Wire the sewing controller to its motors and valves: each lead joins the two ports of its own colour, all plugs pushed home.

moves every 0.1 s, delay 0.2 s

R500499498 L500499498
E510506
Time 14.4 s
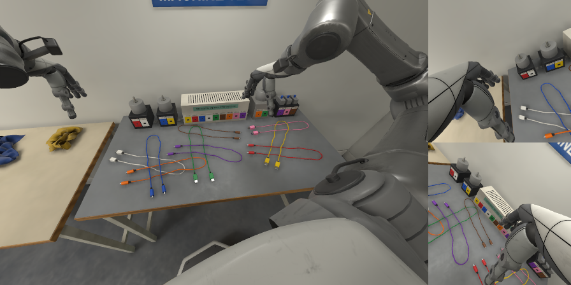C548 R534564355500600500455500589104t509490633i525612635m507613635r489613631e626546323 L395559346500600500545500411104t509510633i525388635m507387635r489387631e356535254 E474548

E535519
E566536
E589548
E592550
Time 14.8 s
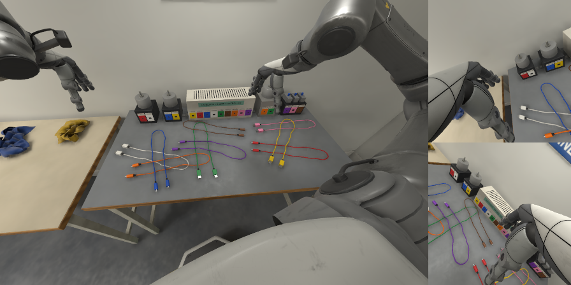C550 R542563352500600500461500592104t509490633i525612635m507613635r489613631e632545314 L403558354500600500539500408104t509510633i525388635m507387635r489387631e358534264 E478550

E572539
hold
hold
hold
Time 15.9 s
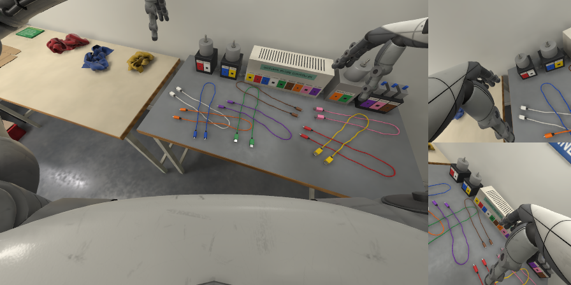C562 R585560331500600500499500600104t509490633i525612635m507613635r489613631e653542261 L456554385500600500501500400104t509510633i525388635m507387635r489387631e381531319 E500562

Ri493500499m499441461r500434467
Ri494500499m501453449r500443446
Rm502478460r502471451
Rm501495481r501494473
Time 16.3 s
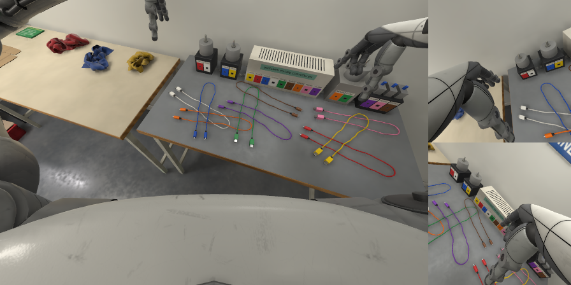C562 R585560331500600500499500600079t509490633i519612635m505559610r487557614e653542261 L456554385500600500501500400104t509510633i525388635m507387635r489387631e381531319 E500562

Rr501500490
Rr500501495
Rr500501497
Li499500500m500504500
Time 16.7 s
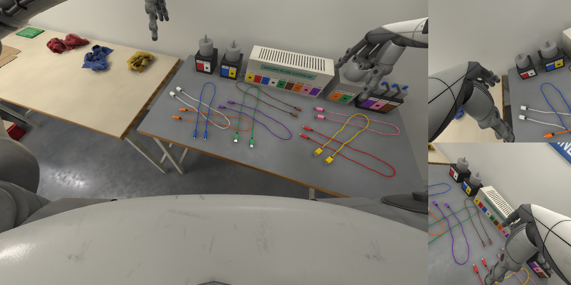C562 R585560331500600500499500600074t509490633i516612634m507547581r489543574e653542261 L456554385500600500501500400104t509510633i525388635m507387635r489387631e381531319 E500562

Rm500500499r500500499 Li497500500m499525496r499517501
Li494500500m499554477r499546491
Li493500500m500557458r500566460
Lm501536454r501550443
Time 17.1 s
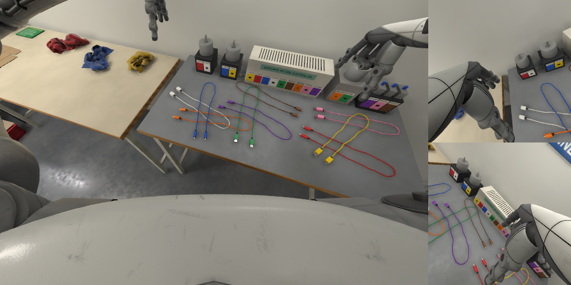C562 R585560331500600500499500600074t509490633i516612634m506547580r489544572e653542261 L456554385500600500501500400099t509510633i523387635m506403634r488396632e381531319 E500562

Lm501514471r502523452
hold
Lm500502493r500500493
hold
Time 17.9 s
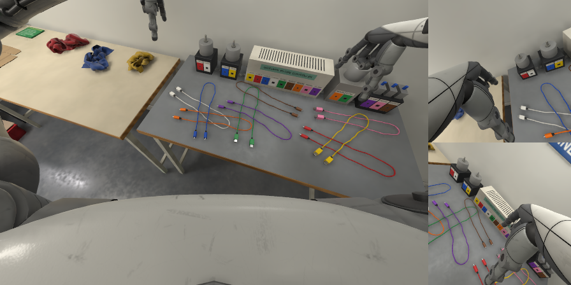C562 R585560331500600500499500600074t509490633i516612634m506547580r489543571e653542261 L456554385500600500501500400073t509510633i517389635m507453580r489457572e381531319 E500562

L499492510510508505500e500496499
L500489513513510507500e497494497
L500484516517513509500e497492496
L501481517521516513500e495494495
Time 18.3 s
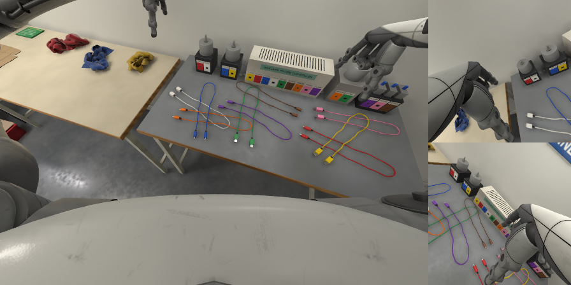C562 R585560331500600500499500600074t509490633i516612634m506547580r489543571e653542261 L456552389495599510492510401073t509510633i517389635m506453580r489457571e380531318 E500562

L503478516523519516500e496493495
L506476514526522520500e495493494
L509473512528524524500e494492493
L513470508531526527500e493493492
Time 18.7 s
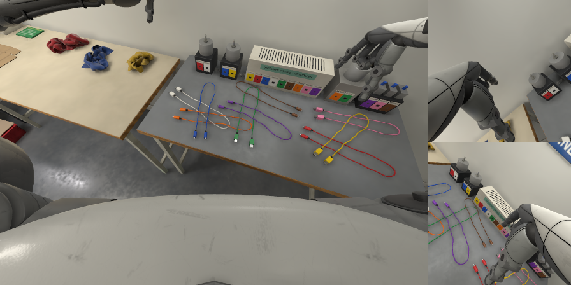C562 R585560331500600500499500600074t509490633i516612634m506547580r489543571e653542261 L457544398482589542464534413073t509510633i517389635m506453580r489457571e379527316 E500562

L518465503533528529500e491495491
L523464496535530531500e491498491
L527467487537531534500e490499490
L530476478538532539500e490501490
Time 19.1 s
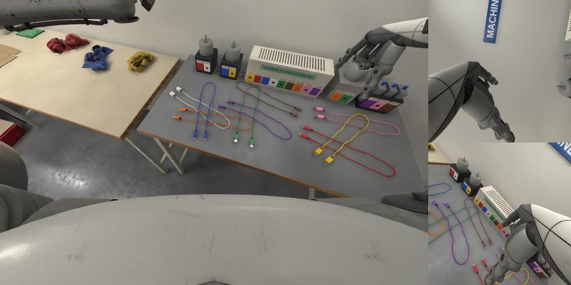C562 R585560331500600500499500600074t509490633i516612634m506547580r489543571e653542262 L464529403477551583421540453073t509510633i517389635m506453580r489457571e376523313 E500562

L533486468540532543500e490498489
L535495457542532547500
L535504448544531550500
L531516444545531552500
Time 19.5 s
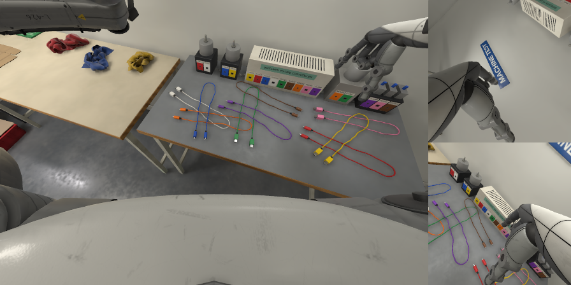C562 R585560331500600500499500600074t509490633i516612634m506547580r489543571e653542262 L478518393507492599400496507073t509510633i517389635m506453580r489457571e372521309 E500562

L523531445546531554500
L511546450545529555500e495491490
L497558460542527556500e494491490
L482565471539525556500
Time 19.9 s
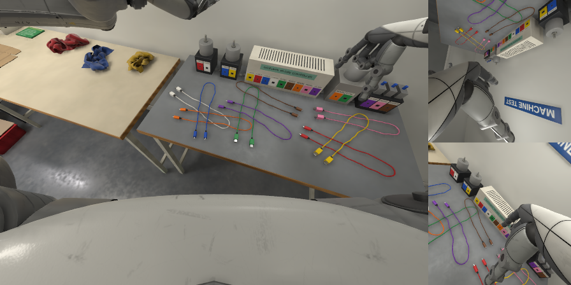C562 R585560331500600500499500600074t509490633i516612634m506547580r489543571e653542262 L493526370565463566441421514073t509510633i517389635m506453580r489457571e369518304 E500562

L470567481536524556500
L460565489533524555500
L452559496529522553500e498494494
L447551503525520551500e498496496
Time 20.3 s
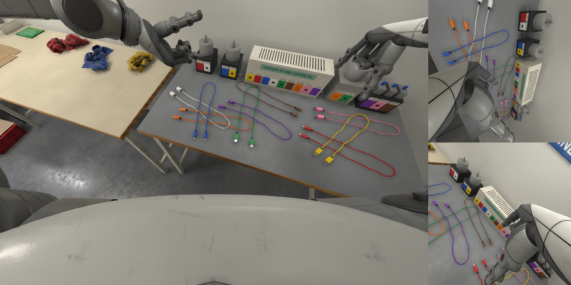C562 R585560331500600500499500600074t509490633i516612634m506547580r489543571e653542262 L486555357597506525513406470073t509510633i517389635m506453580r489457571e366514299 E500562

L443540509522517548500
L443530512519515544500
L445521512515512540500
L450513513512509535500
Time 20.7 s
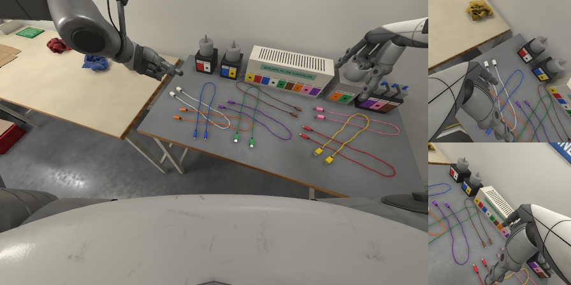C562 R585560331500600500499500600074t509490633i516612634m506547580r489543571e653542262 L463577359577563511553448433073t509510633i517389635m506453580r489457571e365512295 E500562

L456507512510506530500
L464503510508504524500
L473500507506503518500
L482499504504502512500
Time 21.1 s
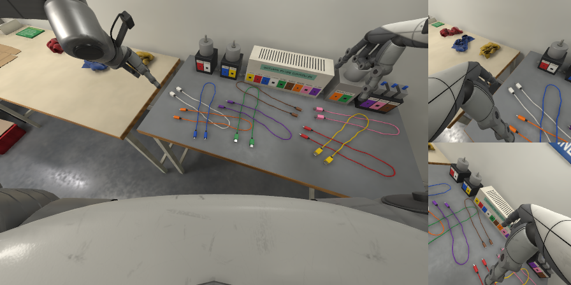C562 R585560331500600500499500600074t509490633i516612634m506547580r489543571e653542262 L441584364542589516559487420073t509510633i517389635m506453580r489457571e364510293 E500562

L491499501502500507500
hold
L500499499
hold
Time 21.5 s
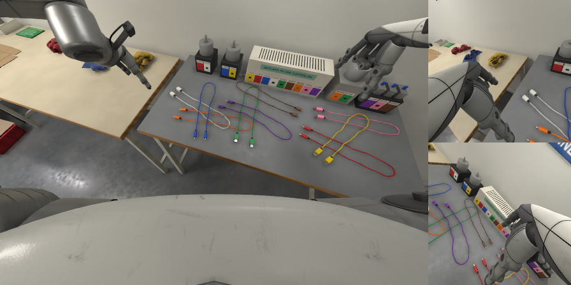C562 R585560331500600500499500600074t509490633i516612634m506547580r489543571e653542262 L434584366528594520558500418073t509510633i517389635m506453580r489457571e364509292 E500562

hold
hold
hold
L499498498
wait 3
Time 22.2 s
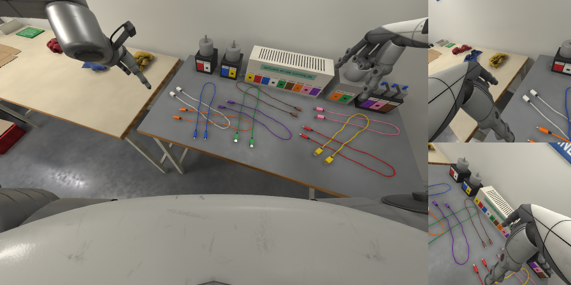C562 R585560331500600500499500600074t509490633i516612634m506547580r489543571e653542262 L434584366528594520558500419073t509510633i517389635m506453580r489457571e364508292 E500562

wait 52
R506502512t500503500i500497501 L511510503500504500500t500497501i499501500
R512505526t501506501i500490502 L522520509500508499500t501494501i499504501
R517512537500502502500t501509501i500487502 L531529514501515499500t501491501i499507501
R519518539501504505500t502510500i500487500 L535532517501522498500t502490500i500508500
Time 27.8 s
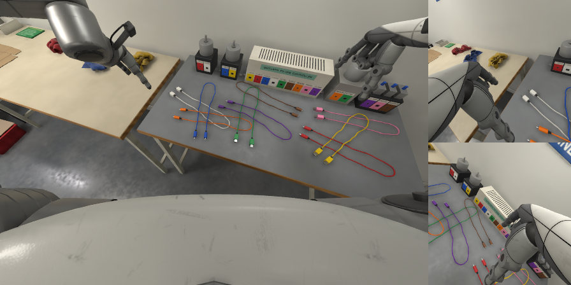C562 R586560333500600500499500600073t509491633i516612634m506547580r489543571e653542263 L436585367528594519557500417072t509510633i517390635m506453580r489457571e365509294 E500562

R518525533501507510500t502511500i500489498 L537534516501526497500t501491500
R516529524502510514500t502510498i500491494 L536534515502527497500t501491499i500503498
R513531515503512515500t502510495i500491492e499538489 L534533513502526497500t502491496i500504499
R510529508503513515500t502510492i500491490e499538485 L531533513501524497500t502490492i500507496
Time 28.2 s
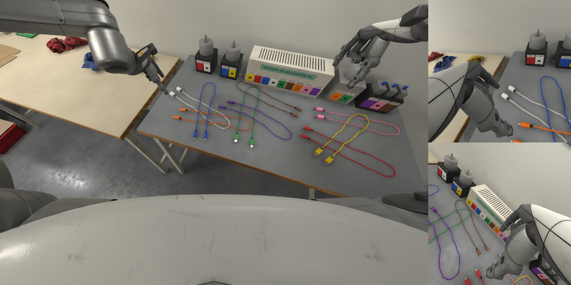C562 R592567348492600500504501600052t511503634i516595635m506547580r489543571e652549265 L450598373534593510531499405055t511498634i516402637m506453580r489457571e370516304 E500562

R508525505503511513500t503510490i501490493e498534485 L526531512501520497500t503490490i500510493
R506520504503509510500t502510493i501490497 L521528511501515497500t502490492i500510490
R503511502502505506500t502509496i501490499 L516524508501509498500t502490495i500509491
Rt501507499i500495500 L511520504500504499500t502492498i501509495
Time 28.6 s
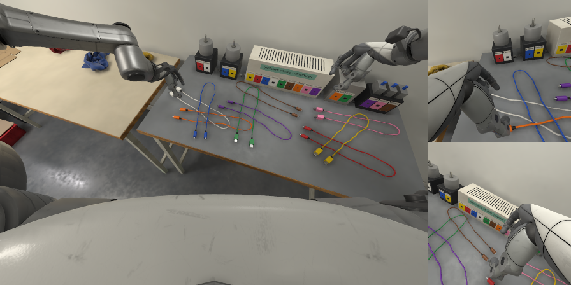C562 R596580353472596506521500598033t514516626i517582624m506547580r489543571e652564259 L463612378539592499498499400038t513485627i516410632m506453580r489457571e377525314 E500562

Ri501495500 L505511501i501510498
Rt500504500i500497500 Li501507500
Rt501504500 L499499499t500498500i500505500
Rt501504500i500499500 Lt500497500i500504500
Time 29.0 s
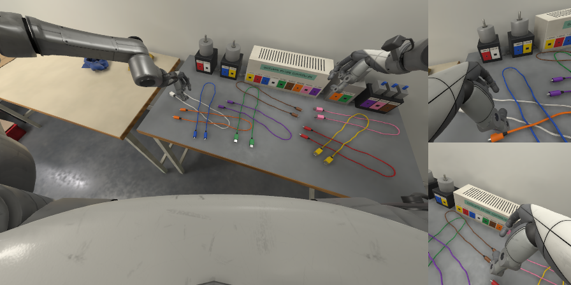C562 R597583354467594508525500597019t515525622i517574624m507547580r489543571e651568257 L469621381540592495489499401022t515475622i517422624m506453580r489457571e382530319 E500562

Rt500505499i501494498m500500499r500500499
Rt500501500i500499500m500500501r501500500 Lt500501500i500501500
R498498499m500500501r500500501 Lt500494498i501508497m500500499r500500499
Rm500500501r500500501 Lt500499500i500501500m500499500r501500500
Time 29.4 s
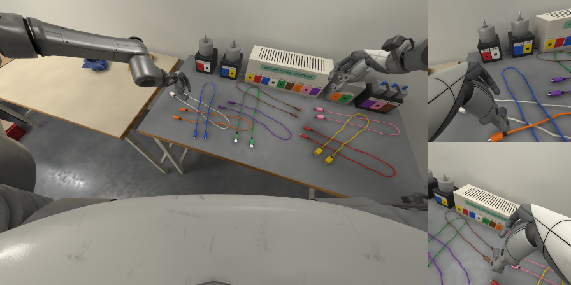C562 R597583354467594509525500597013t516530622i518571623m507547580r489544571e651568257 L469621381540591495489500401016t516473622i518428624m507453580r489457571e382530320 E500562

R498498498 Lt500497500i500503499
Lt500500501i500497501m500500501r500500501
hold
hold
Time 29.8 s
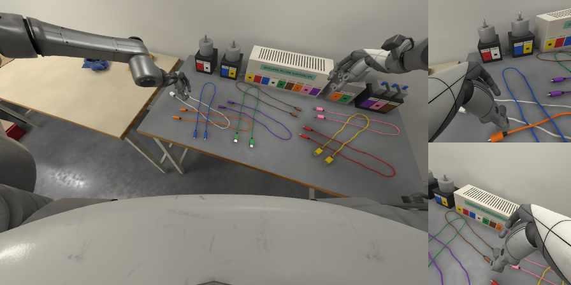C562 R597582354467594509525500597013t516530622i518571624m507547580r489543572e651567257 L469621381540591495489500401013t516470622i518430623m507453580r490457571e382530319 E500562

B501498497
B503491486
B505482471
B508472457
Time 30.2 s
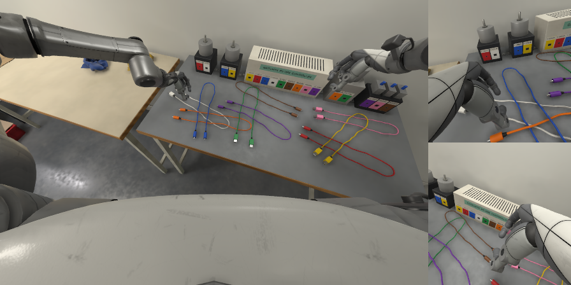C562 R597582354467594509525500597013t516530622i518571624m507547580r489543572e652567258 L469621381540591495489500401013t516470622i518429623m507453580r489457572e382530319 E500562

B510463445
L504499499 B511457434
B512453428
B512451425
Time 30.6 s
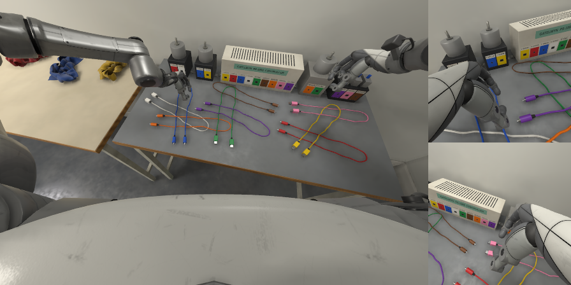C562 R597582354467594508525500597013t516530622i518571624m507547580r489543572e649567260 L469621381541591495489500401013t516470622i518429623m507453580r489457572e378530316 E500562

B512452426
B511455430
B511460437
B509466448
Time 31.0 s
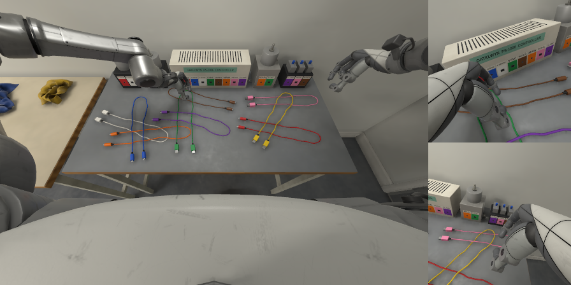C562 R597582354467594508525500597013t516530622i518571624m507547580r489543572e648567260 L469621380540591495489499401013t516470622i518429623m507453580r489457572e376530315 E500562

B507475461
B504485476
hold
hold
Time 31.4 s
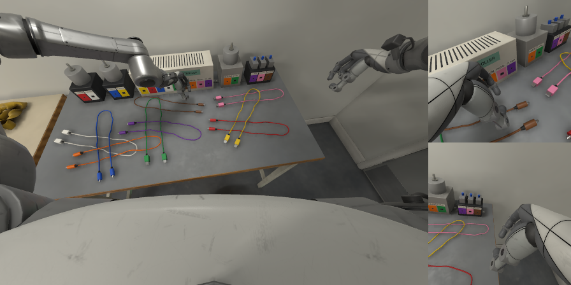C562 R596583354467594508525500597013t516530622i518571624m507547580r489543572e649567258 L468621380540592495489499401013t516470622i518429623m507453580r489457572e378530318 E500562

hold
hold
hold
hold
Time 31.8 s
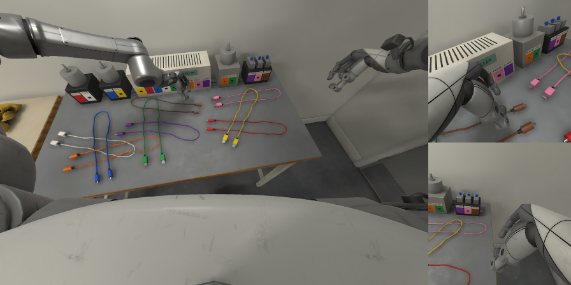C562 R597582354467594509525500597013t516530622i518571624m507547580r489543572e652567257 L469621381540591495489500401013t516470622i518429623m507453580r489457572e382530319 E500562

hold
hold
L509510498
L520521497
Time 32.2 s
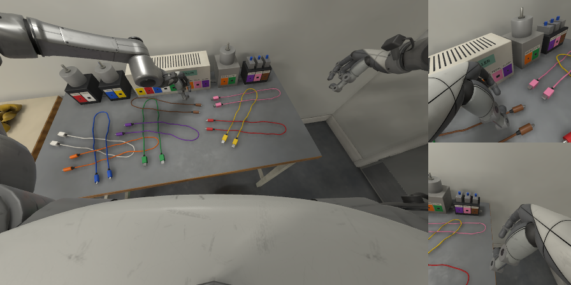C562 R597582354467594508525500597013t516530622i518571624m507547580r489543572e651567257 L469621381540591495489500401013t516470622i518429623m507453580r489457572e381530319 E500562

L522529497
L516530498
L510528498
L505523498
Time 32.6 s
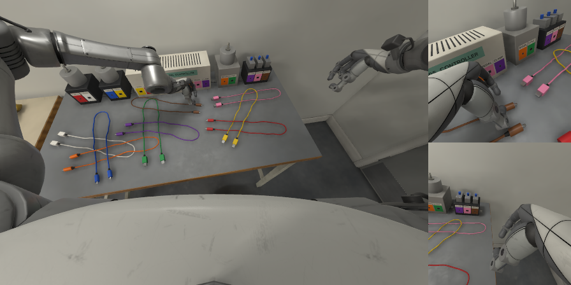C562 R597582354467594508525500597013t516530622i518571624m507547580r489543572e651567257 L476630380540591495489499401013t516470622i518429623m507453580r489457572e385537323 E500562

L501517498
L500513499
L499510498
L499509497501500500500
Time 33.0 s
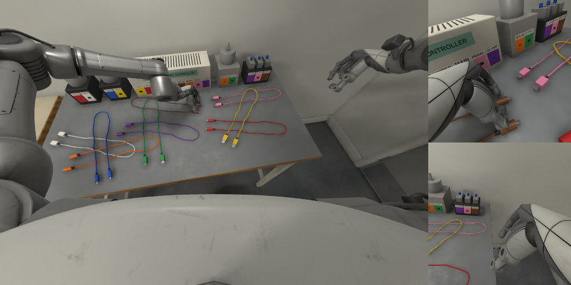C562 R597582354467594509525500597013t516530622i518571624m507547580r489543572e651567257 L478638380540591495489499401013t516470622i518429623m507453580r489457572e388546325 E500562

hold
L499509498
hold
Lt500501500
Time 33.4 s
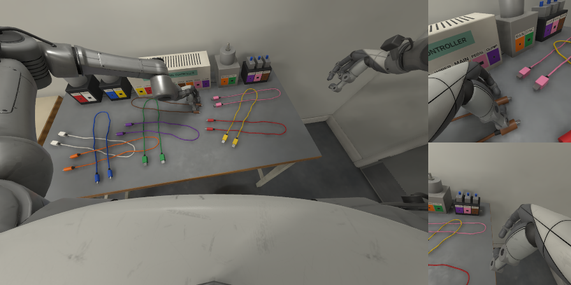C562 R597582354467594509525500597013t516530622i518571624m507547580r489543572e651567258 L478638381540591494489498401012t516469622i518429623m507453580r489457572e389546326 E500562

hold
L499508497t501497500i500503500
L499506497t501495500i500505500
L499505497t501495500
Lt501495500i500505500
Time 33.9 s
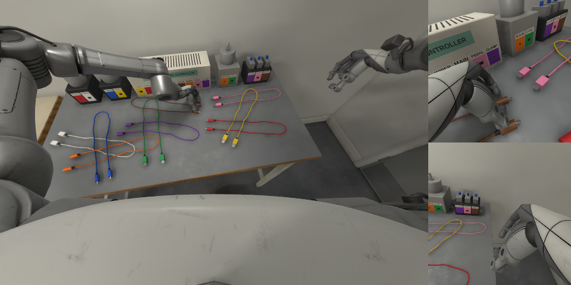C562 R597582354467594509525500597013t516530622i518571624m507547580r489543572e651567258 L478638381540591493489498401012t516469622i518429623m507453580r489457572e389545326 E500562

Lt501496500i500504501
Lt500496500
Lt500498499i500502499
L499501498t500492497i501508496m500500497r500500497
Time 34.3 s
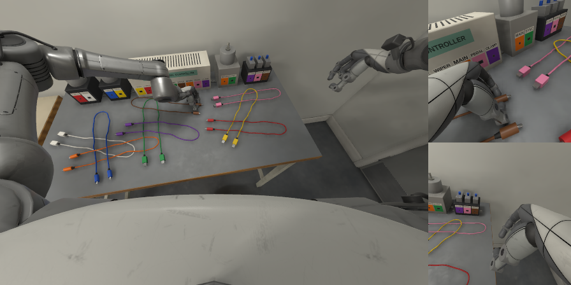C562 R597582354467594509525500597013t516530622i518571624m507547580r489543572e651567257 L478639380540591495489500401003t517463622i518434624m507453580r489457572e388547325 E500562

L499498498t501487494i502513493
L499491498t501486494i503514493m500500496r500500497
L499482499t501487496i502512495m500500497r500500497
L500474499t500492498i501507497m500500497r500500497
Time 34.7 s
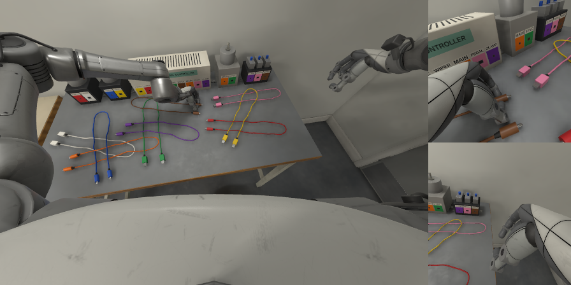C562 R597582354467594508525500597013t516530622i518571624m507547580r489543572e651567257 L478639380540591495489500401001t518462622i519436623m507453578r489457569e388548325 E500562

L500470499t500494499i500505499m500500497r500500497e501475501
L499468499t500495498i501506498m500500497r500499497
L499474499t500494498m500500497r500499497
L499487498t500494498m500500497r500499497
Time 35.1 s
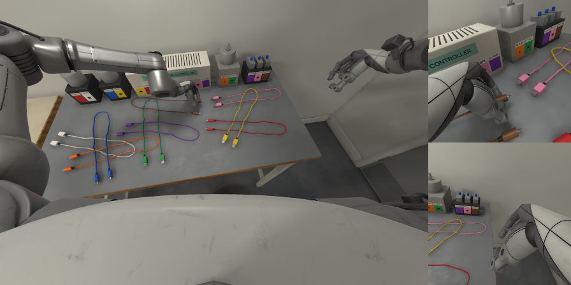C562 R597583354467594508525500597013t516530622i518571624m507547580r489543572e651568257 L478631380540591496489500401001t518461622i519436623m507453574r489457566e387541324 E500562

hold
Lt500494498m500499497r500499498
hold
hold
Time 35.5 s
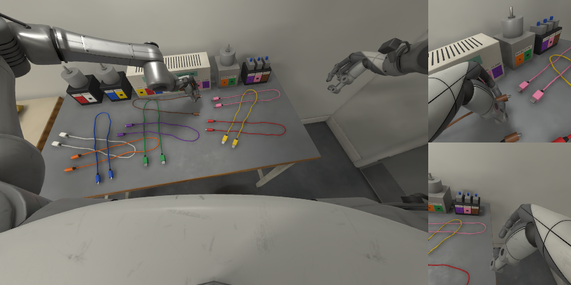C562 R597584354467594509525500597013t516530622i518571624m507547580r489543572e651568257 L478625380540591496489500401001t518462622i519435623m507453570r489455562e386537324 E500562

L497493499500492500500t500494498m500499499r500499499
L492484500500480500500
L488481501500471500500t500493498i501507497r500499499
L487484501500467500500t500492497i501508496
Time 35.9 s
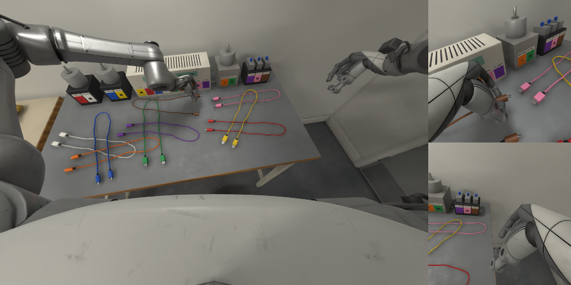C562 R597584354467594508525500597013t516530622i518571624m507547580r489543572e651568256 L477623380541591498497500400002t518462622i519435623m507452568r489454561e386537323 E500562

L488489500500465500500t501490496i502510495
L489492500500464500500t501489496i502511495e521505514
L489495501500465501500t501487495i503512494
L489497501500465501500t501486495i503514493
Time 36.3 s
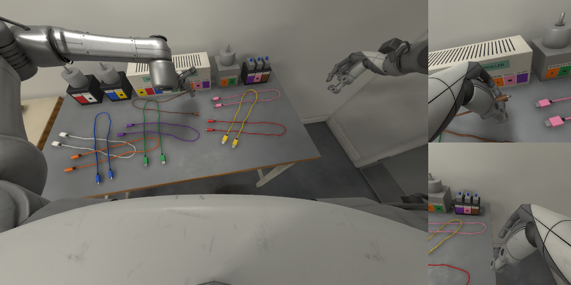C562 R597584354467594509525500597013t516530622i518571624m507547580r489543572e651568257 L472617382538591517543499410002t518461622i519436623m507452568r489453560e386539324 E500562

L489499501500464501500t501486495
L490501501500464501500t501486495
L490502502500465501500t501486494
L490503502500465501500t501486494
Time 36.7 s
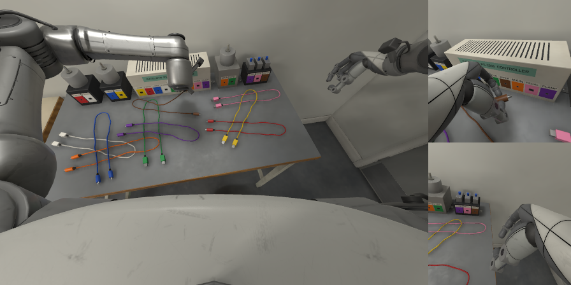C562 R597584354467594509525500597013t516530622i518571624m507547580r489543572e651568257 L467616383525591533581499442001t518461622i520436623m507452568r489453560e396542330 E500562

L491505504500464501500t501486494e537502514
L491507505500464501500t501486495e540492514
L491509509500468501500t501486495e538490512
L490514512500473500500t501486495e533495509
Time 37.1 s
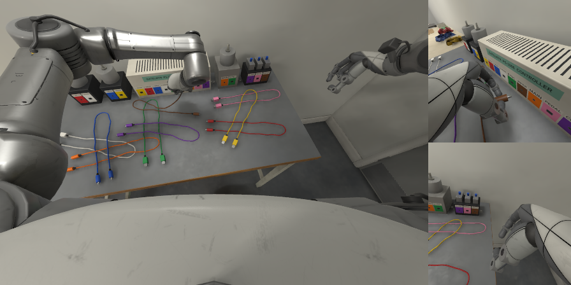C562 R597584354467594509525500597013t516530622i518571624m507547580r489543572e651568257 L463618385505591541599499489001t518461621i520436623m507452568r489453560e408546335 E500562

Re499502503 L490519516500482500500t501486495e526504506
L492522517500492500500t501486494
L494522513t501486494
L496518509t501486494
